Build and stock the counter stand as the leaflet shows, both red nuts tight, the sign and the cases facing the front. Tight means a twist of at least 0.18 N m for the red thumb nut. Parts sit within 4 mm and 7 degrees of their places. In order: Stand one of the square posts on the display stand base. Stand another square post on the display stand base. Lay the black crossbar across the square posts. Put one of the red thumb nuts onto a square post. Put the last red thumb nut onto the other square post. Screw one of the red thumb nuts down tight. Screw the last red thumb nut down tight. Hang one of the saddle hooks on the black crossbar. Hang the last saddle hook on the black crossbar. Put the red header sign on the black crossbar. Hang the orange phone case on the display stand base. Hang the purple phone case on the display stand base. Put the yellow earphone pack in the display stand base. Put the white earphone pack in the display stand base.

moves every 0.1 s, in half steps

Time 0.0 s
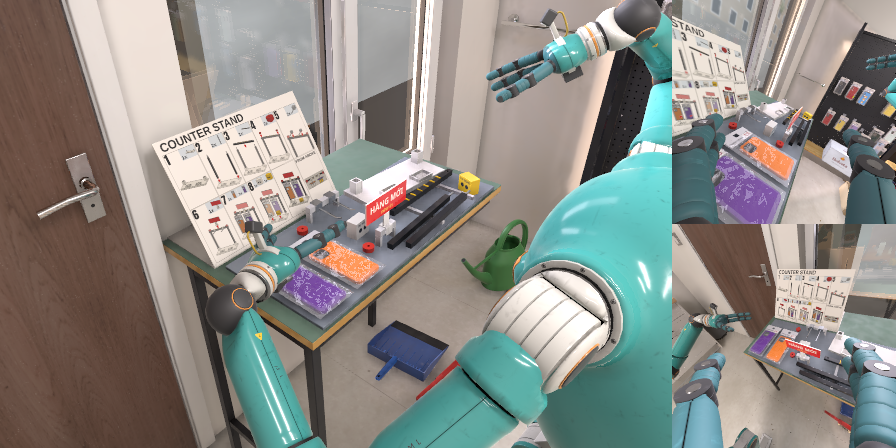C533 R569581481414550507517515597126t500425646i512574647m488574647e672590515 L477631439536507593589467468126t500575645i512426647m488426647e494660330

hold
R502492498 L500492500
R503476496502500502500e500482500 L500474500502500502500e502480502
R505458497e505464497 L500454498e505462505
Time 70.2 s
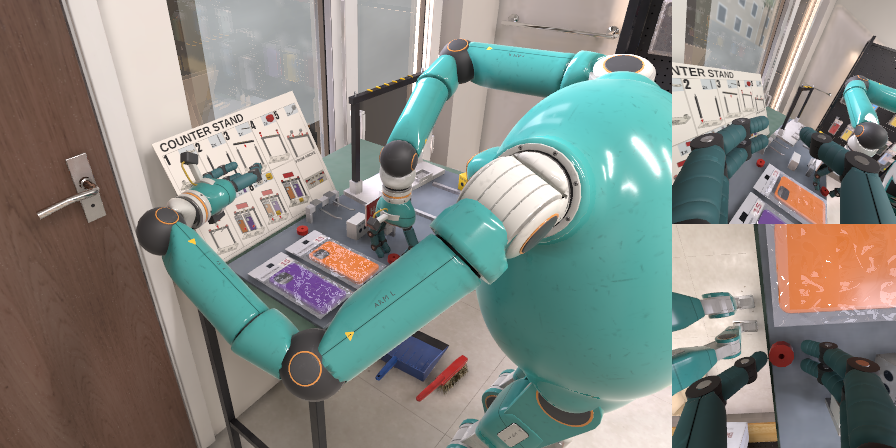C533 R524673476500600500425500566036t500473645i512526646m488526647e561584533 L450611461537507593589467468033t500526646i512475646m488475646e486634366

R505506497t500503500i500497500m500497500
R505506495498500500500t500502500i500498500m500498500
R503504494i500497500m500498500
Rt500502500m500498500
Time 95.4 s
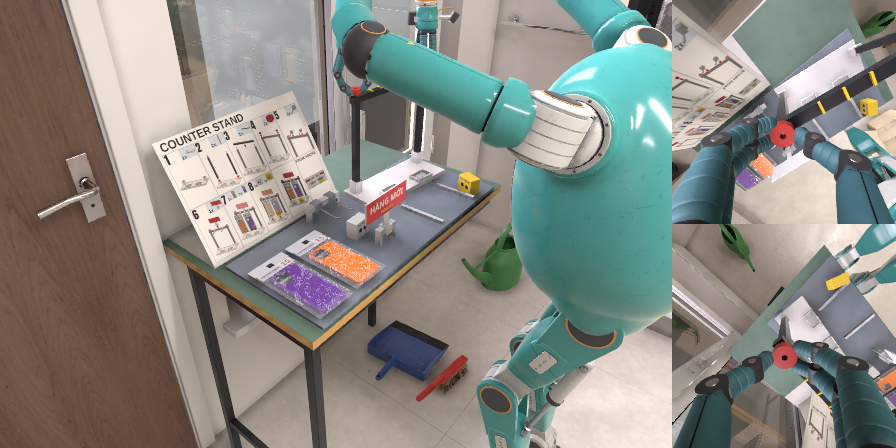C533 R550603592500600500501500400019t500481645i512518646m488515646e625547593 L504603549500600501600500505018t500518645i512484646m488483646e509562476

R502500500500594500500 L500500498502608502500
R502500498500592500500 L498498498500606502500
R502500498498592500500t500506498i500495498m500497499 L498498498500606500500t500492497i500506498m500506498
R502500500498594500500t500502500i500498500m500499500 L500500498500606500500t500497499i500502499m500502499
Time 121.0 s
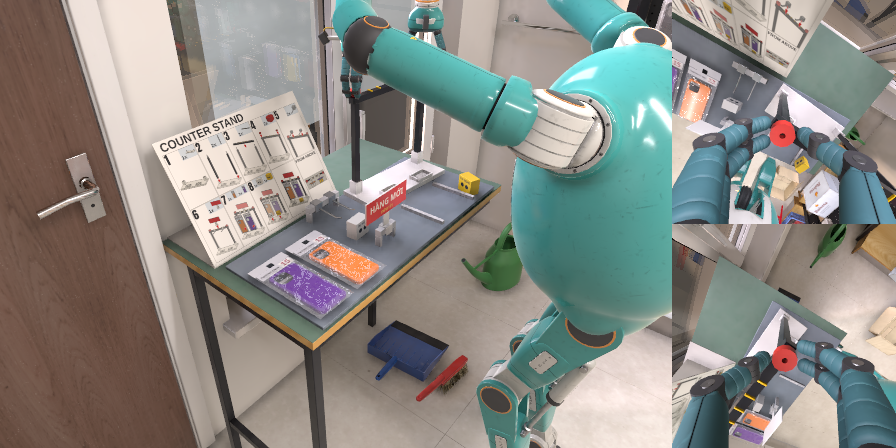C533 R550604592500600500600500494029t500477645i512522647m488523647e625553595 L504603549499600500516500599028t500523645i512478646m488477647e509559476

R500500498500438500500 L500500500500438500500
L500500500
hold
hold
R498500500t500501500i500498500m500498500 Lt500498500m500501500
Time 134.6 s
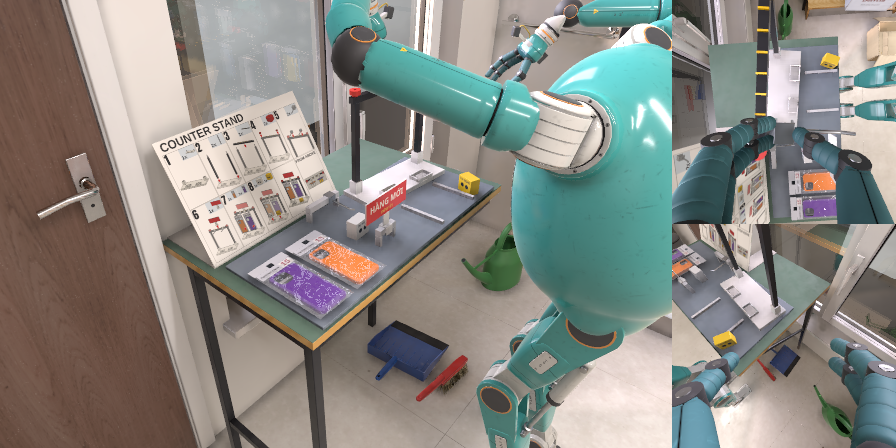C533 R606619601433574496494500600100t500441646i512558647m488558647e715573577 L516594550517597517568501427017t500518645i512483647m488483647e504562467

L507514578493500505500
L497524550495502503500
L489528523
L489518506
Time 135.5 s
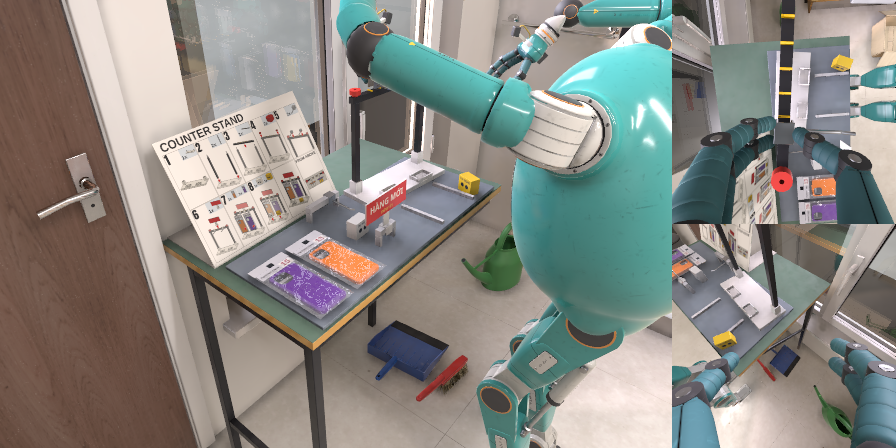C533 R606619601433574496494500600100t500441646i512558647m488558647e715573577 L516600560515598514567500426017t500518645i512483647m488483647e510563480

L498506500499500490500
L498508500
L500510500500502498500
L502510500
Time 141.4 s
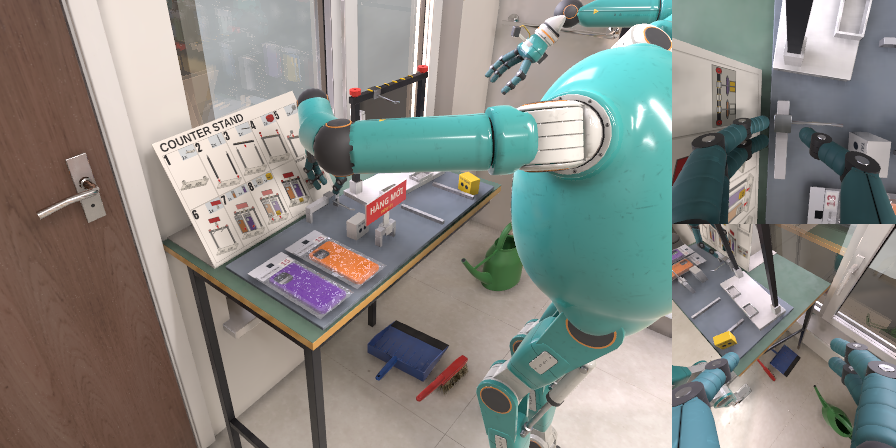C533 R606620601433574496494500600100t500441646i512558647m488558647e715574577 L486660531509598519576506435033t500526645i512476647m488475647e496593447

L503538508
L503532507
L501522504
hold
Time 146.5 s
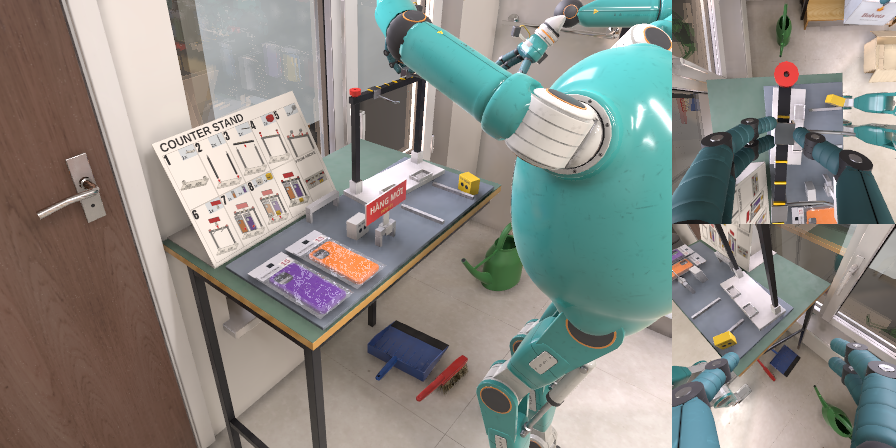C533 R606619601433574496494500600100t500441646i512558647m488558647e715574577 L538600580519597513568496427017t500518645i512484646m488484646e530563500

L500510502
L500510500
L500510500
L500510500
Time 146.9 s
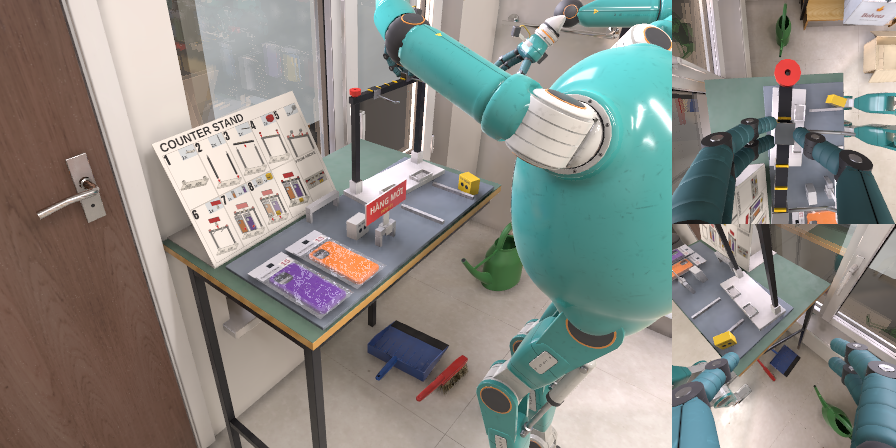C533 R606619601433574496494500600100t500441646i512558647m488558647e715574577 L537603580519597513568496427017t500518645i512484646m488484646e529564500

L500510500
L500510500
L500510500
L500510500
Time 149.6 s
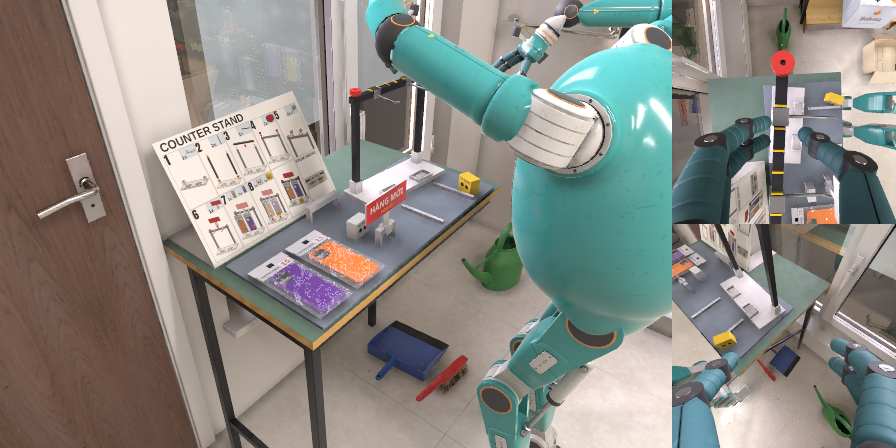C533 R606620602433574496494500600100t500441646i512558647m488558647e715574577 L535599575521596517568498427028t500524646i512479647m488478646e521563493

L473486407520498491500t500495498i500504499m500504499
L475496397520498489500t500500501i500501501m500500501
L475504397520498489500t500498500i500502500m500502500
L474512399516498490500t500501501i500500501m500500501
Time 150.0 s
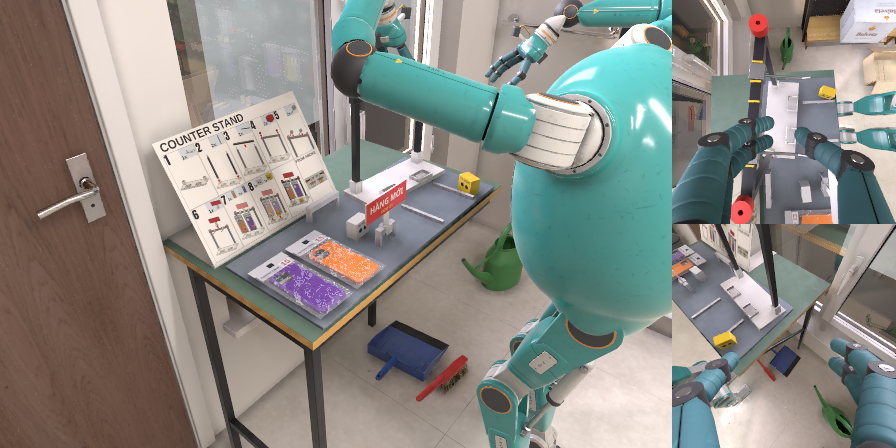C533 R606619601433574496494500600100t500441646i512558647m488558647e715574577 L529597554527591532570505428022t500520645i512481647m488481647e502569466

L474520399511498492500
L478528402505496491500i500499500
L480536404
L479540408501498496500e495516394
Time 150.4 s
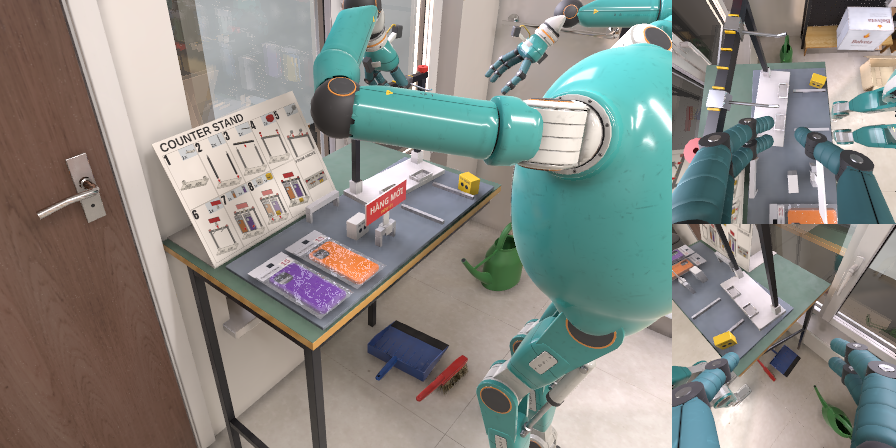C533 R606619601433574496494500600100t500441646i512558647m488558647e715574577 L524603533530587538572505431022t500520645i512481647m488481647e496575441

L479546410501498496500e503512393
L476550414501496496500
L476554416501496496500
L476554416503496496500
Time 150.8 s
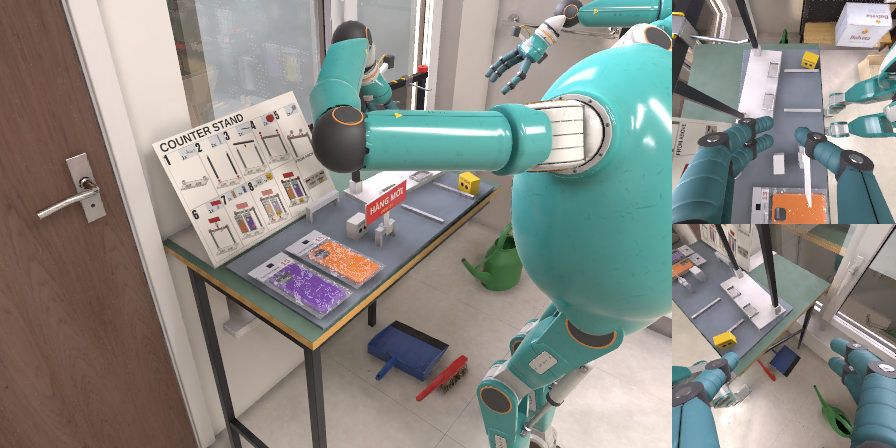C533 R606619601433574496494500600100t500441646i512558647m488558647e715573577 L519612516531586540574504432022t500521645i512481647m488481647e498578417

L474556417503496496500
L473556419503496496500
L473560419505496497500
L475558424505496497500
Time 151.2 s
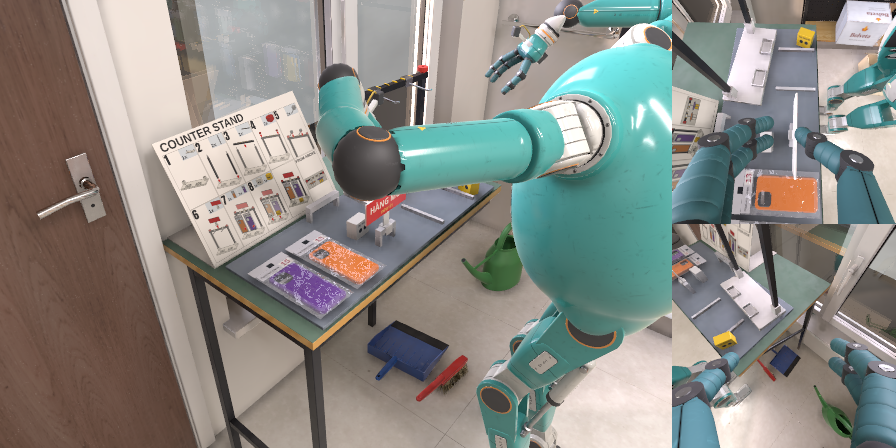C533 R606619601433574496494500600100t500441646i512558647m488558647e715574577 L513626496532584544576504435022t500521645i512481647m488481647e506576397

L476554430505496497500
L478546440505496497500
L484534455
L490520472
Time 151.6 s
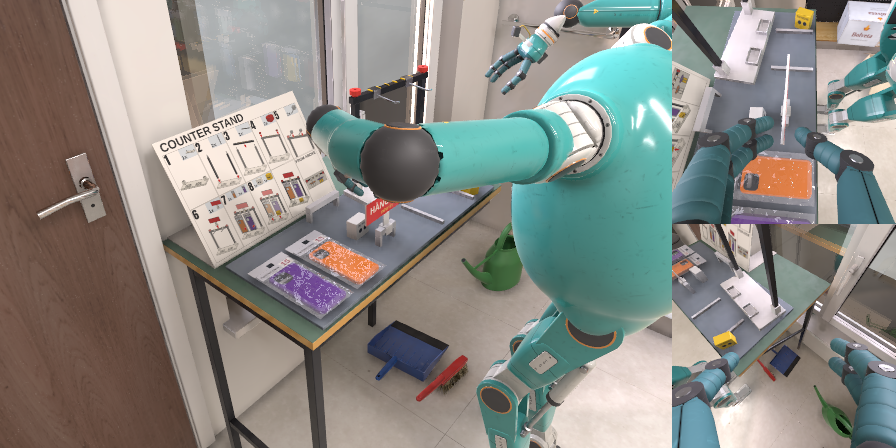C533 R606619601433574496494500600100t500441646i512558647m488558647e715573577 L509636483533582547578505437022t500521645i512481647m488481647e514570387

L496508489
L498502498500498500500
hold
hold
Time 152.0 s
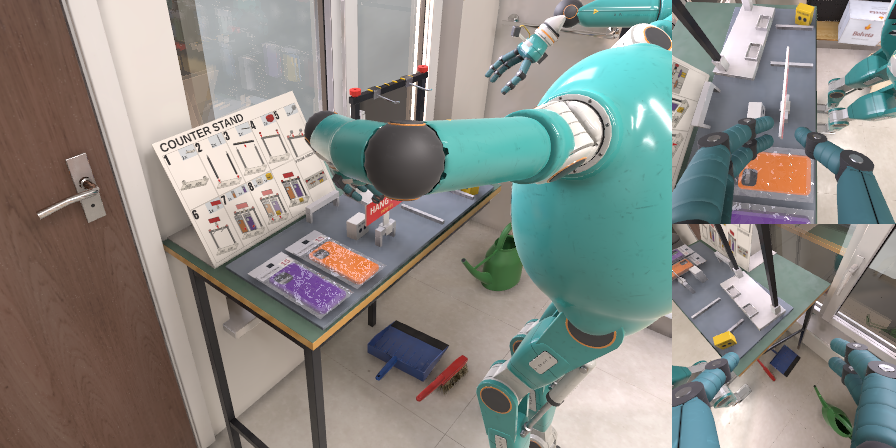C533 R606619601433574496494500600100t500441646i512558647m488558647e715573577 L508637481533582547578505438022t500521645i512481647m488481647e515569386

L508518511
L515538522498502500500
L518550529e473536520
L520550529
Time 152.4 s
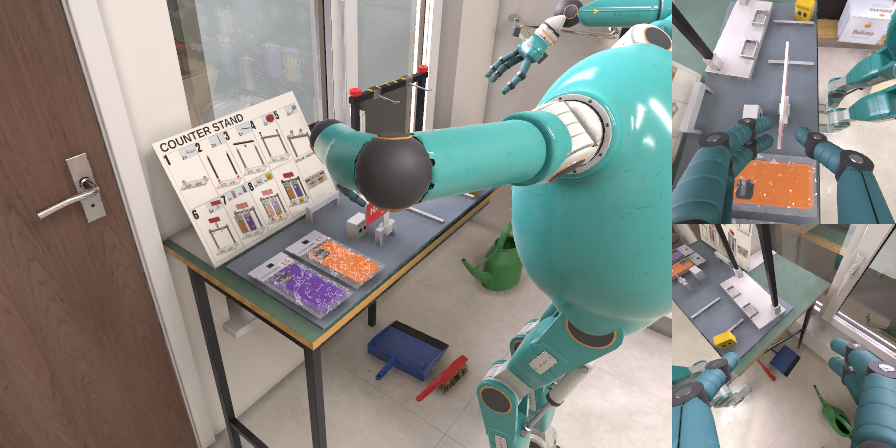C533 R606620601433574496494500600100t500441646i512558647m488558647e715574577 L511644485533582546578504437022t500521645i512481647m488481647e511575389

L519542525
L513530520
L510526514
L508522511
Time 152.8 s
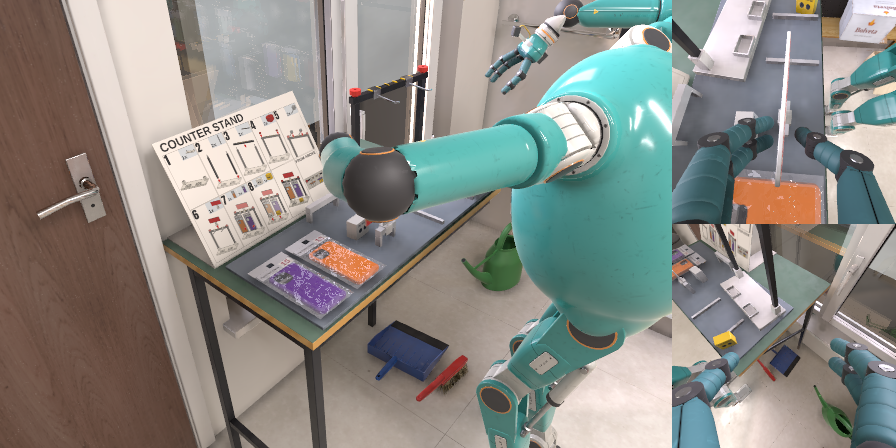C533 R606619601433574496494500600100t500441646i512558647m488558647e715574577 L514652490533582546578504437022t500521645i512481647m488481647e508581393

L505512507
hold
hold
Lt500496500i500504500m500505500
Lt500495500i500505500m500506500
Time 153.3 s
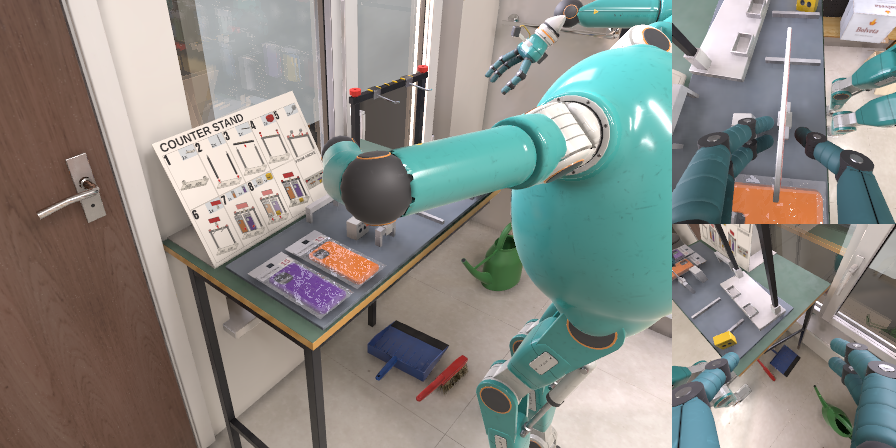C533 R606619601433574496494500600100t500441646i512558647m488558647e715574577 L515653491533582546578504437021t500520645i512481647m488482647e507583393

Lt500495500i500505500m500506500
Lt500495500i500505500m500506499
Lt500495500i500505500m500506499
Lt500495500i500505500m500506500
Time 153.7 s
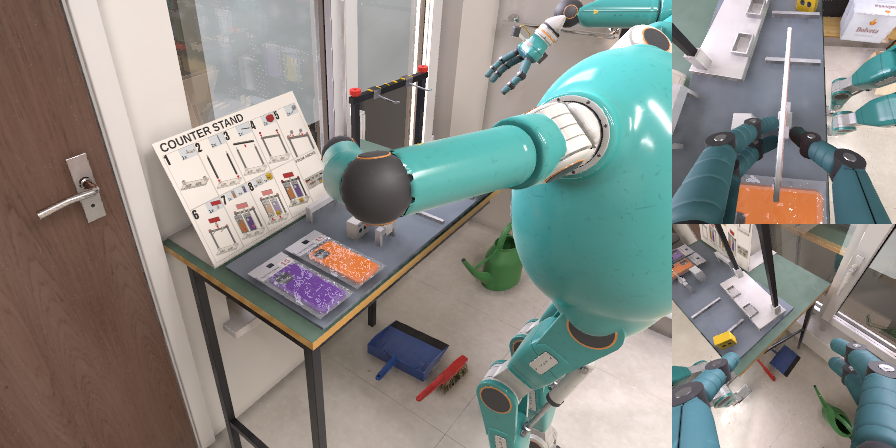C533 R606619601433574496494500600100t500441646i512558647m488558647e715574577 L515653491533582546578504437008t500514645i512487647m488489647e507583393

Lt500495500i500505500m500505500
Lt500495500i500505500m500505500
Lt500495500i500505500m500501500
Lt500497498i500503498m500503498
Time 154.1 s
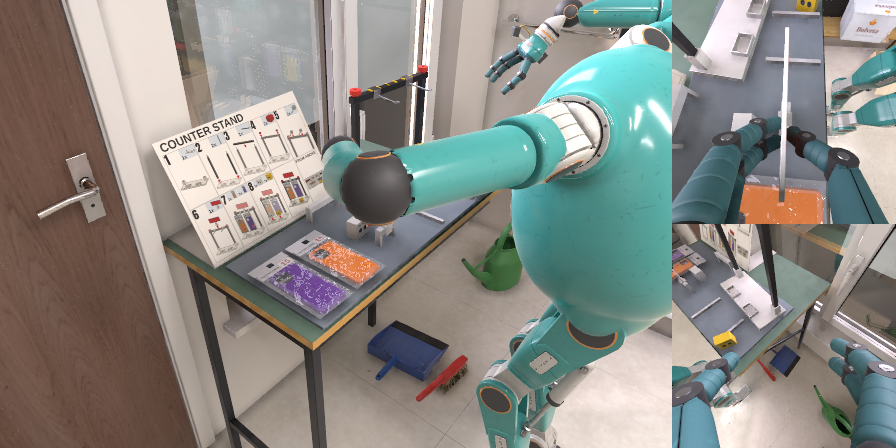C533 R606619601433574496494500600100t500441646i512558647m488558647e715574577 L515653491533582546578504437001t500510646i512491647m488492647e507582393

Lt500492495i500507496m500508496
Lt500487492i500511494m500513494
Lt500485493
L500496500t500486493
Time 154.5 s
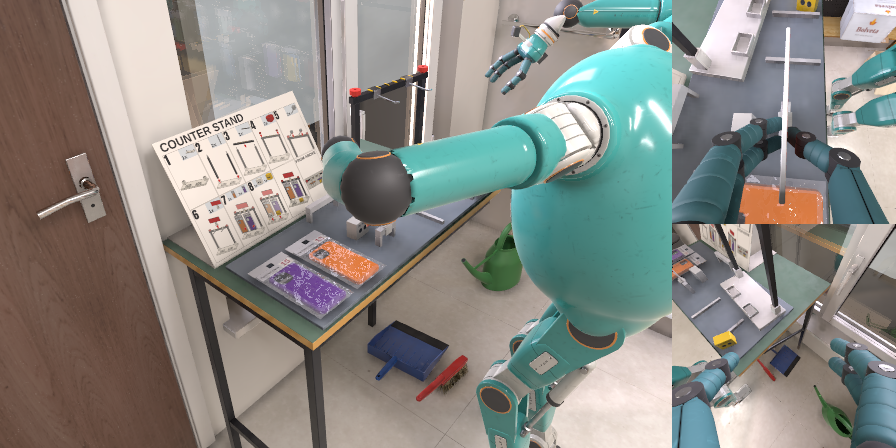C533 R606619601433574496494500600100t500441646i512558647m488558647e715574577 L515653491533582546578504437000t500509645i512493646m488493646e507583393

L500476500
L502452502
L502434516
L503426533500502498500
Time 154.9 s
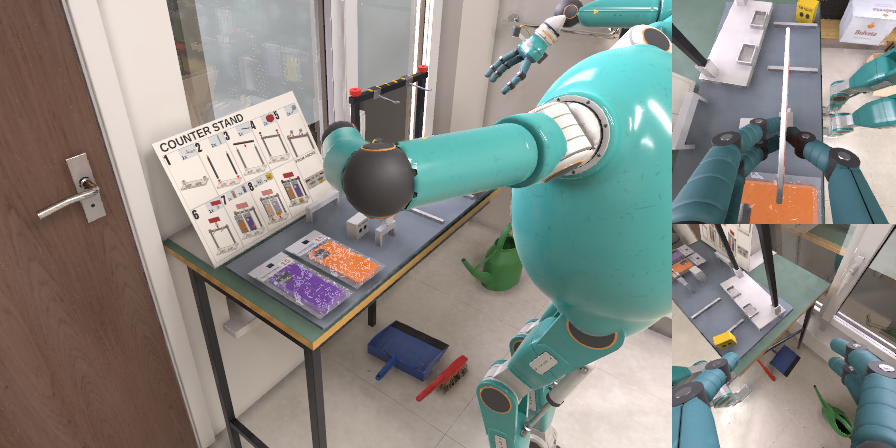C533 R606619601433574496494500600100t500441646i512558647m488558647e715574577 L515644492533582546578504437000t500509645i512492646m488493646e508579393

L507422551
L507418566500504500500
L508416570e468502566
L508414570500502500500e471492573
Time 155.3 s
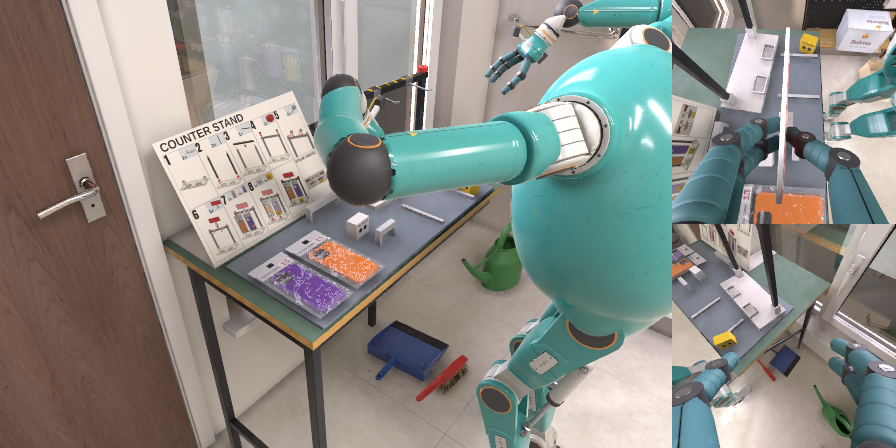C533 R606620601433574496494500600100t500441646i512558647m488558647e715574577 L516626505534582546576504435000t500509645i512492646m488493646e502580404

L506412570500502500500
L506414570
L504412569498500498500
L504412567
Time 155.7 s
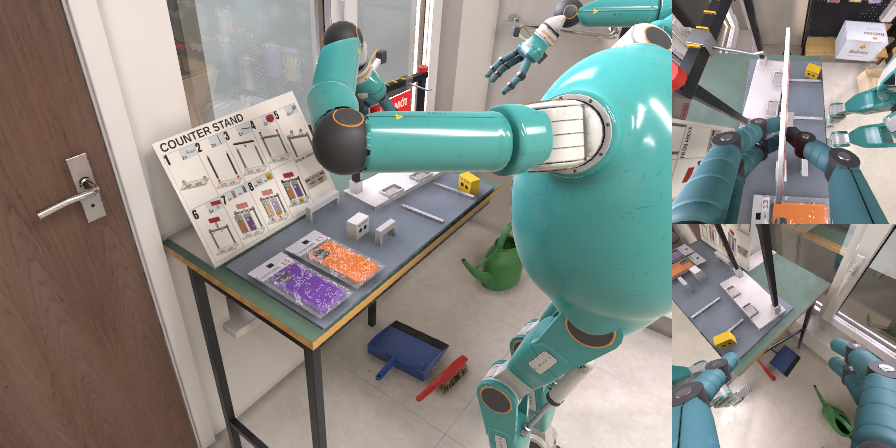C533 R606620601433574496494500600100t500441646i512558647m488558647e715573578 L518607520535582545576503435000t500509645i512492646m488493646e497578422

L504412567498500500500
L504414569498500500500
L507420578498502500500
L510432586500504500500
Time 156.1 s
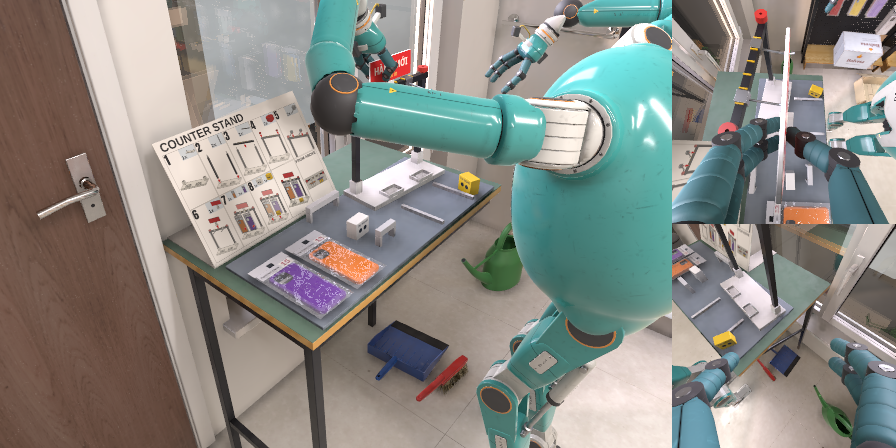C533 R606619601433574496494500600100t500441646i512558647m488558647e715573577 L519589536536583543575501434000t500509645i512492646m488493646e497571443

L512450595502506500500
L514472601504506503500e526474599
L514494597506508503500e529484589
L510512584506508501500
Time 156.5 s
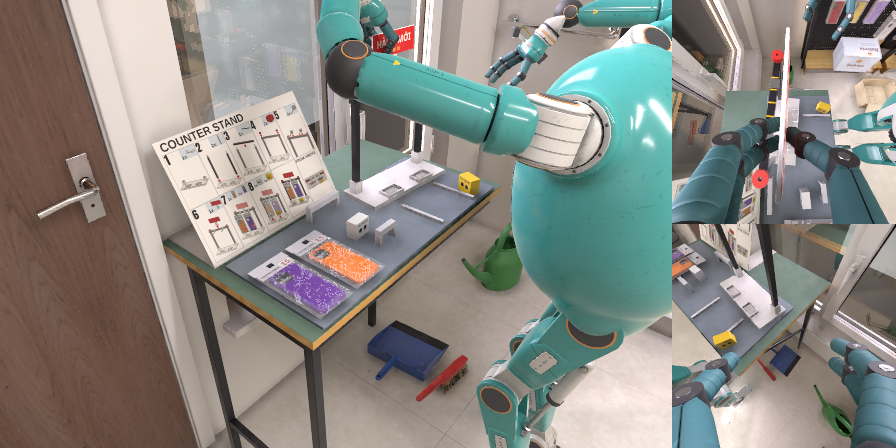C533 R606620601433574496494500600100t500441646i512558647m488558647e715574577 L522582557538583541571502430000t500509645i512492646m488493646e502566465

L498522554506504501500
L490532527
L491520509
hold
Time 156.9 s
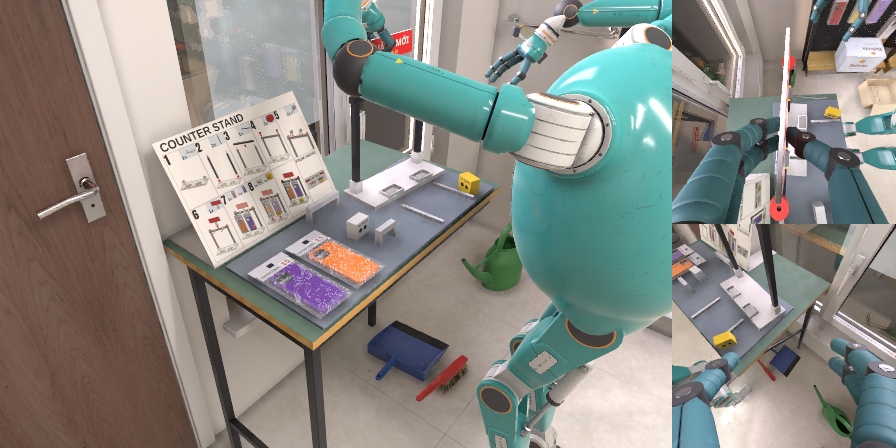C533 R606620601433574496494500600100t500441646i512558647m488558647e715573577 L521587565539582542570504429000t500509645i512492646m488493646e504568471

hold
hold
hold
L500504500502502502500
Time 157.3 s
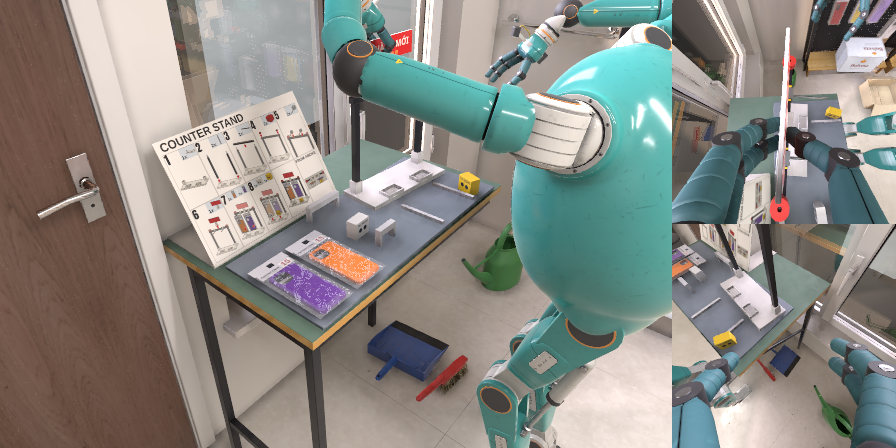C533 R606619601433574496494500600100t500441646i512558647m488558647e715573577 L521587565539582543570504429000t500509645i512492646m488493646e504568471

L500508500506502503500
L500512500504502503500
L500510500
L500510502
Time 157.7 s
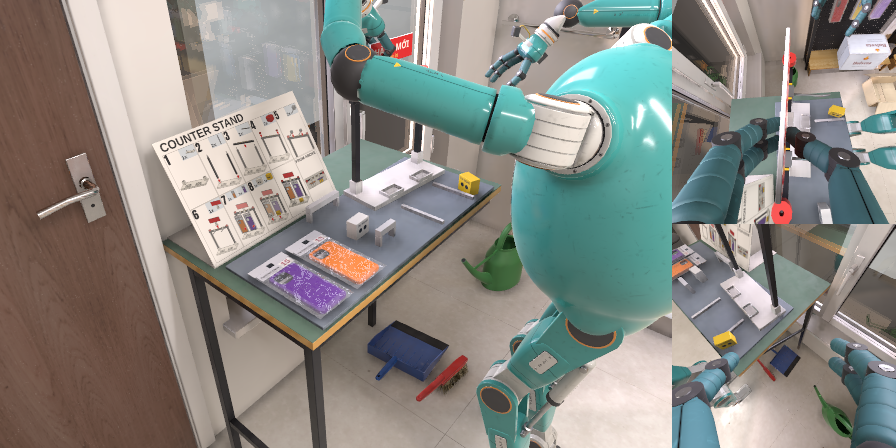C533 R606619601433574496494500600100t500441646i512558647m488558647e715573577 L521589565538582544569507428000t500509645i512492646m488493646e504569470

L500510500
L500510500
L500510500
L500510500
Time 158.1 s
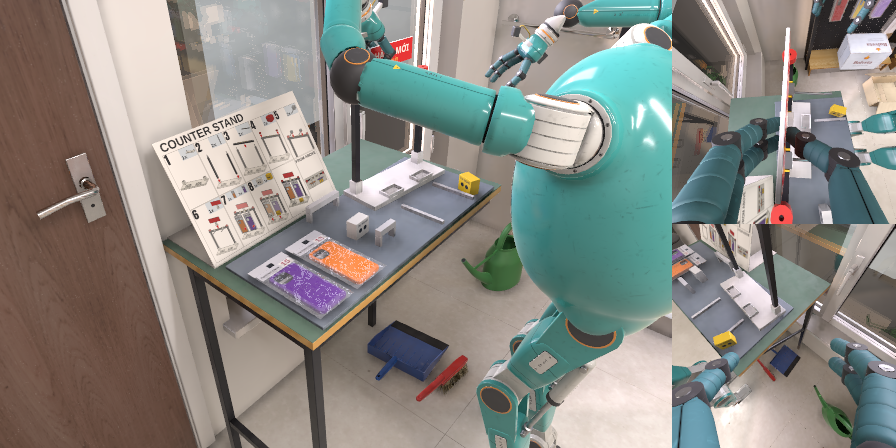C533 R606619601433574496494500600100t500441646i512558647m488558647e715573577 L521592565538582544569507428000t500509645i512492646m488493646e503571470

L500510500
L500510500
L500510500
L500508500
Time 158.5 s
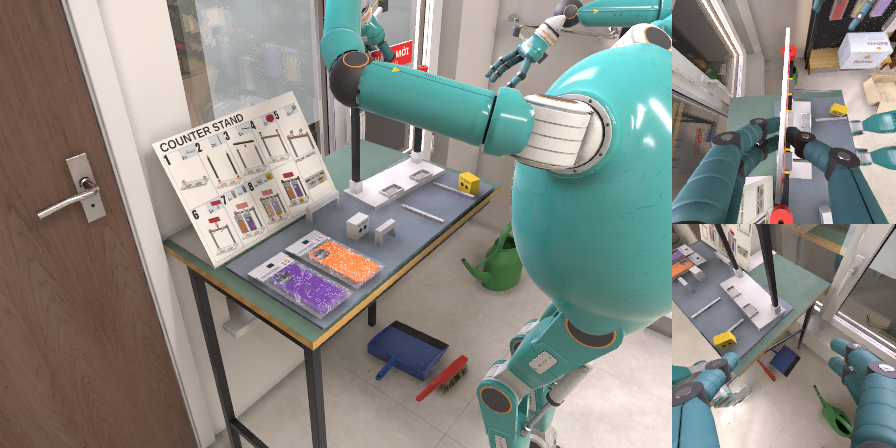C533 R606619601433574496494500600100t500441646i512558647m488558647e715573577 L521594565538582544569507428000t500509645i512492646m488493646e503572469

L500510500
hold
hold
L500500500
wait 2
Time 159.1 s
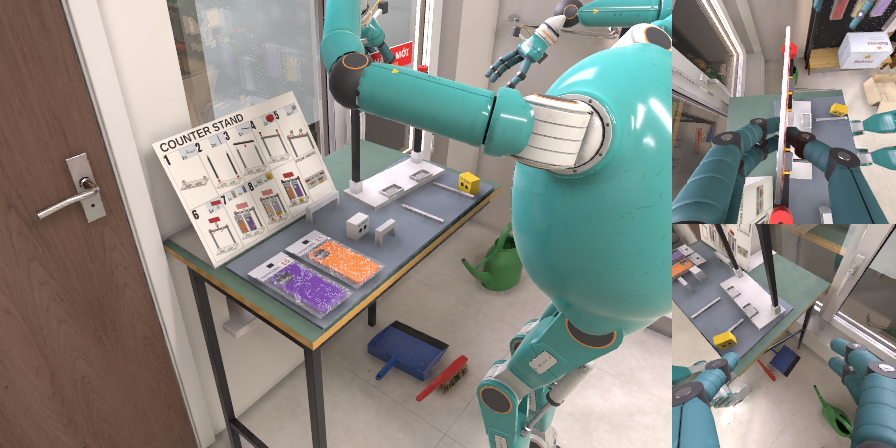C533 R606620601433574496494500600100t500441646i512558647m488558647e715573577 L521595565538582544569507428000t500509645i512492646m488493646e503573469

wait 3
Lt500493497i500506498m500507498
Lt500499500i500501500m500501500
Lt500501500i500499500m500499500
Lt500502500i500497500m500497500
Lt500503499i500496499m500496499
Lt500507500i500493500m500492500
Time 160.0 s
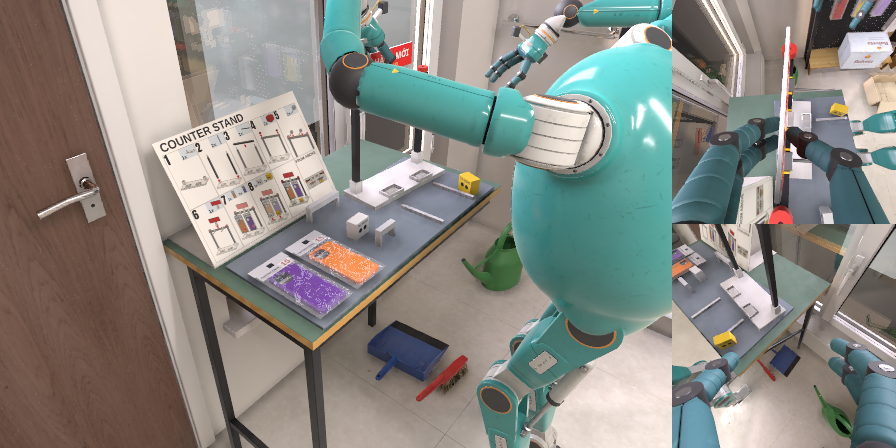C533 R606620601433574496494500600100t500441646i512558647m488558647e715573577 L521595565538582544569507428004t500511645i512490646m488490647e503573469

Lt500507500
hold
hold
Li500499500
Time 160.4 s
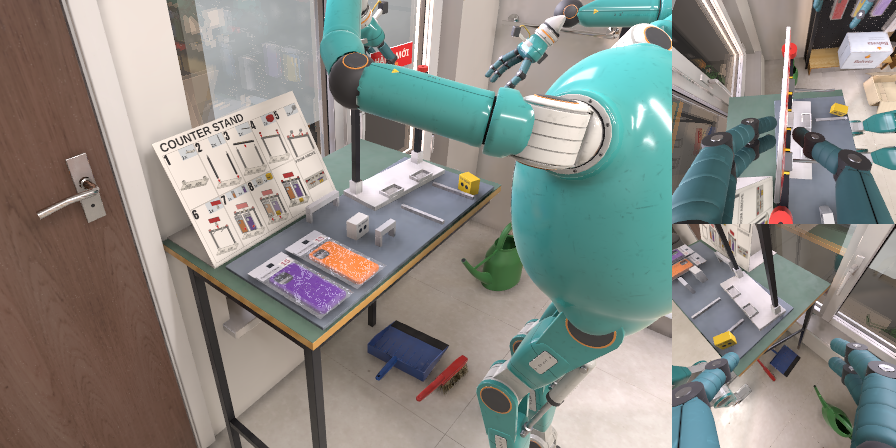C533 R606619601433574496494500600100t500441646i512558647m488558647e715573577 L521595565538582544569507428017t500518645i512484647m488484647e503573469

L495490495i500499500
L486472484
L478454473
L469444463502498500500
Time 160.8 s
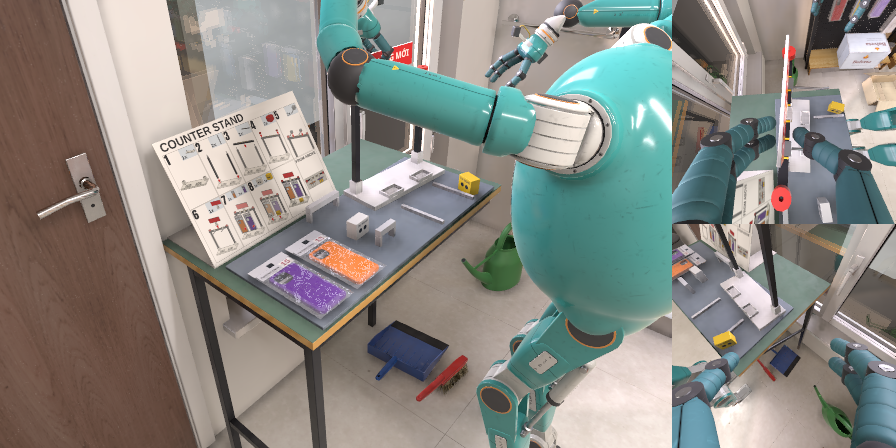C533 R606619601433574496494500600100t500441646i512558647m488558647e715573577 L518588561538581544569507428018t500518645i512483647m488484647e502570467

L461448450502490498500
L449464432503478496500
L444486415503470496500
L447500405505466497500
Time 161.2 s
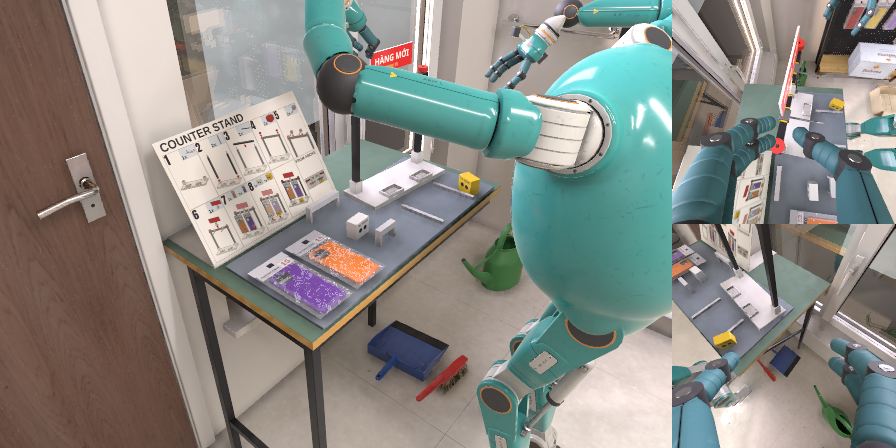C533 R606620601433574496494500600100t500441646i512558647m488558647e715573577 L506581545531579552581507442018t500518645i512483647m488484647e498568452

L458514403503466494500
L470528401501470494500
L482540400501472494500e511506372
L490546402501474496500
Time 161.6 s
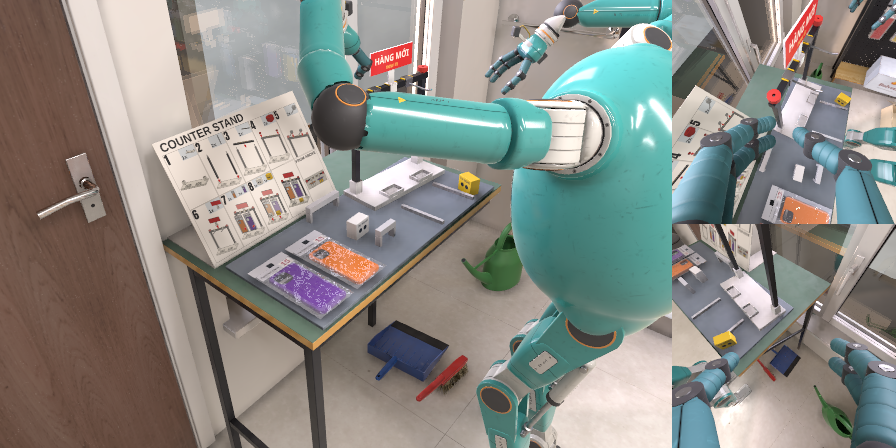C533 R606620601433574496494500600100t500441646i512558647m488558647e715574577 L500588524520577560592505462018t500518645i512483647m488484647e497571424

L492550404499476496500
L494552404499478494500
L493554406501478496500
L493556408501476496500
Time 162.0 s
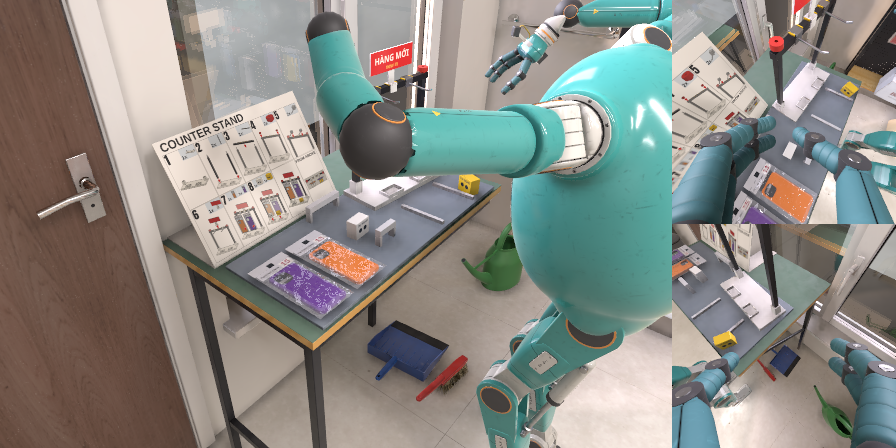C533 R606619601433574496494500600100t500441646i512558647m488558647e715574577 L498599503511577563598503479018t500518645i512483647m488484647e507568397

L493556410503476496500
L493560410503474496500
L492560414502474498500
L491556420502478498500
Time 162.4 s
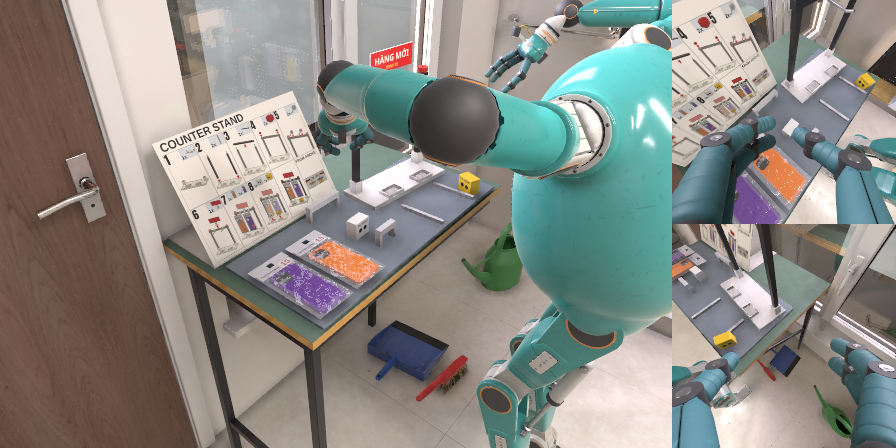C533 R606619601433574496494500600100t500441646i512558647m488558647e715574577 L496612484500575566600501498018t500518645i512483647m488484647e527555381

L492548432502480498500
L493534450502486498500
L496522469500492500500
L500510488500496500500
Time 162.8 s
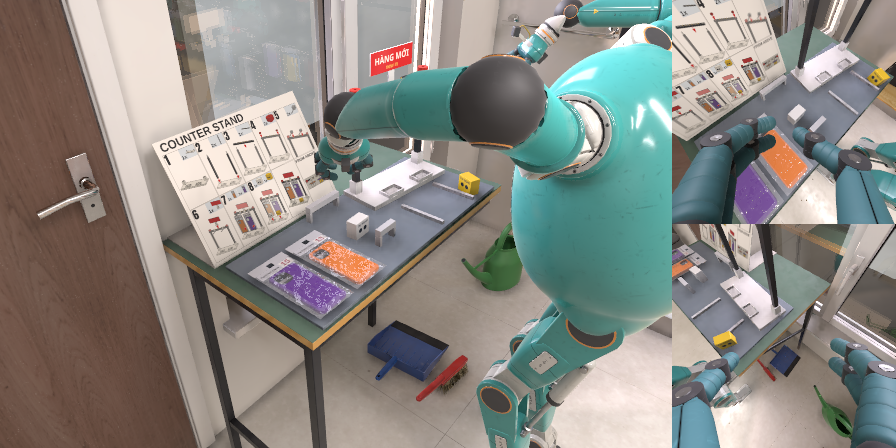C533 R606619601433574496494500600100t500441646i512558647m488558647e715574577 L495619474495574567600501507018t500518645i512483647m488484647e536549377

L500502498
hold
hold
hold
B500502500
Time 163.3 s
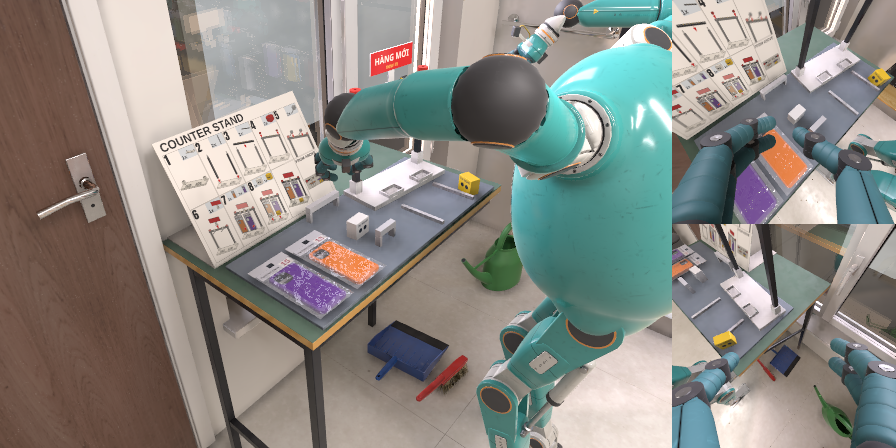C533 R606619601433574496494500600100t500441646i512558647m488558647e715574577 L495619475495574567600500508018t500518645i512483647m488484647e537549377

B499504500
B499507500
B498510500
B498512500
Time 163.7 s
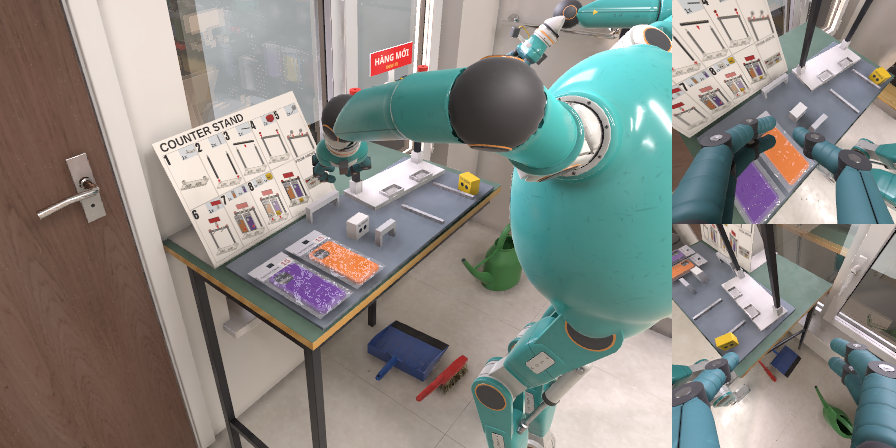C533 R604620599433574496494500600100t500441646i512558647m488558647e713574575 L494619472495574567600500508018t500518645i512483647m488484647e535549374

B497514500
B497516500
B497518500
B496520500
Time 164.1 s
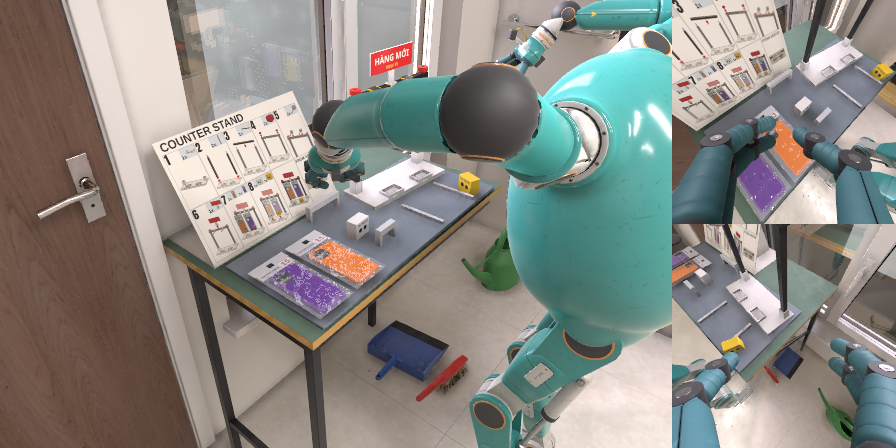C533 R601619593433574496494500600100t500441646i512558647m488558647e710574569 L490619466495574567600500508018t500518645i512483647m488484647e532549368

B496523500
B496525501
B495526501
B494528500
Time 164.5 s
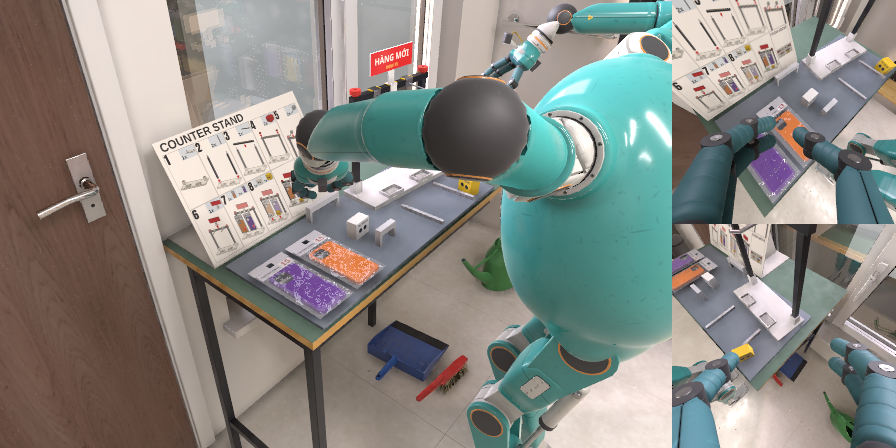C533 R596619585433574496493500600100t500441646i512558647m488558647e704574560 L485619458494574567600500508018t500518645i512483647m488484647e526549359

B494530500
L500500498 B494531500
B494533500
B494535500
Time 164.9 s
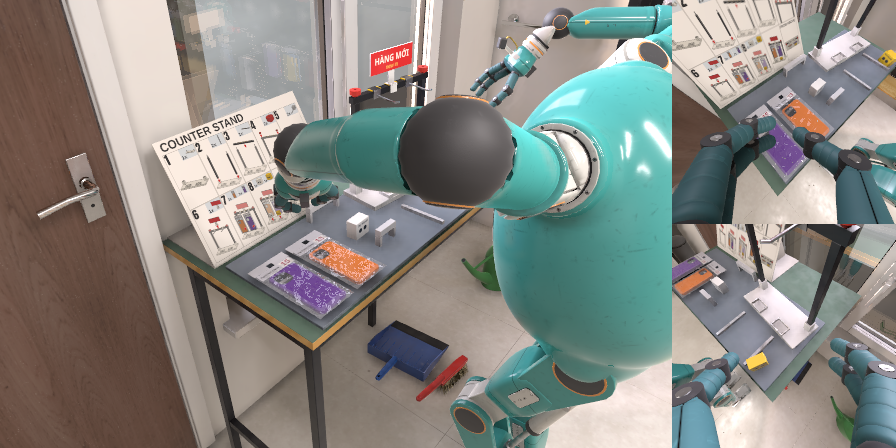C533 R589619573433574496493500600100t500441646i512558647m488558647e697574548 L479619446494574567600500508018t500518645i512483647m488484647e519549347

B494536501
B494536501
B493537500
B493538500
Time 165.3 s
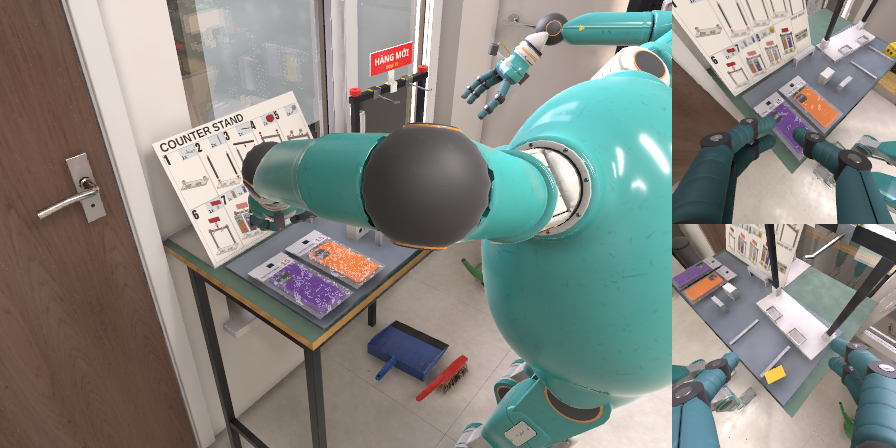C533 R579620558433574495493500600100t500441646i512558647m488558647e689574534 L469619431494574567600500508018t500518645i512483647m488484647e511549333

B493539500
B493540500
B492540500
B492540501
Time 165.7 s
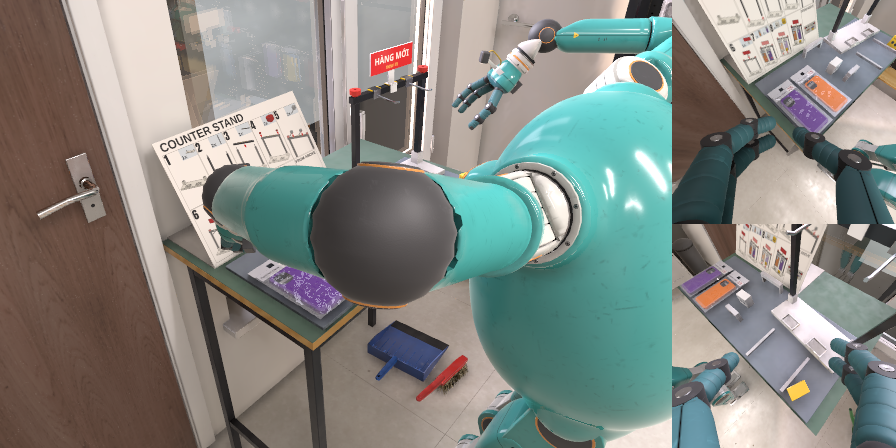C533 R570620543433574495493500600100t500441646i512558647m488558647e680574519 L460619415494574567600500508018t500518645i512483647m488484647e502549318

B493540501
B493540500
B493540500
B493539500
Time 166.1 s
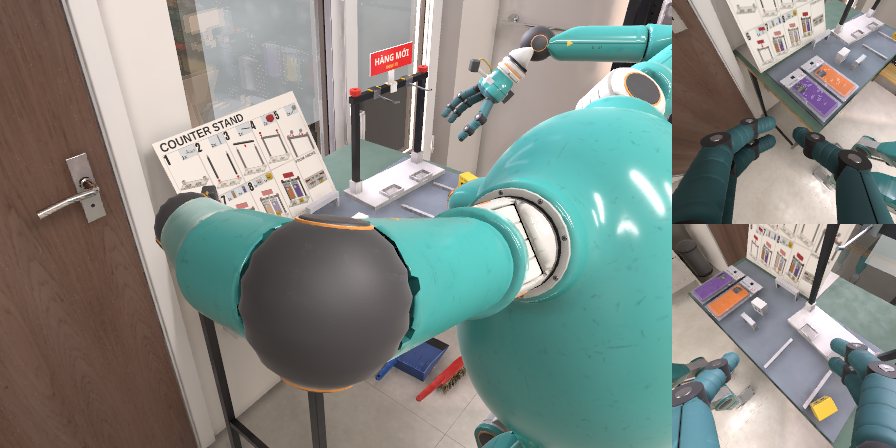C533 R561620527433574495493500600100t500441646i512558647m488558647e670574504 L451619400494574567600500508018t500518645i512483647m488484647e493549302

B493539500
B493538500
B493538501
B493537501
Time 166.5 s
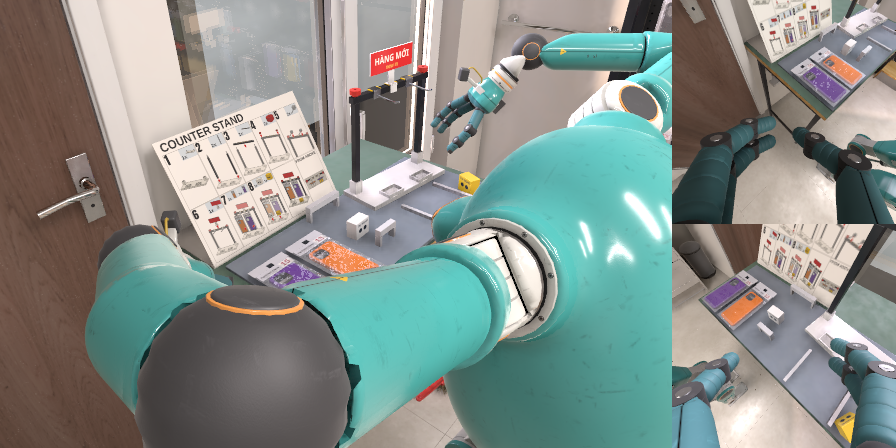C533 R552619512433574495493500600100t500441646i512558647m488558647e662574489 L443619385494574567600500508018t500518645i512483647m488484647e485549287

B493536500
B493534500
B494533500
B494532500
